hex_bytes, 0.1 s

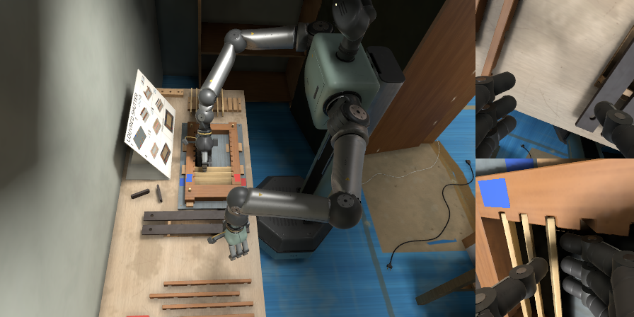R -39 1250 857, 4 83 -55, -5 56 83, 11, tips 0 -15 145, 23 14 147, 0 13 146, -23 14 147. L 80 1153 470, 0 100 1, -42 -1 91, 72, tips 0 46 145, 23 -44 147, 0 -44 146, -23 -44 147. Base. Camera 1289, 7 81 59, 100 -9 0

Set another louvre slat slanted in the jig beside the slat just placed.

8018057C8800800800E578008008008008008008008008008008008008008008008008008006D6800800800800800800800800800800800800800800800
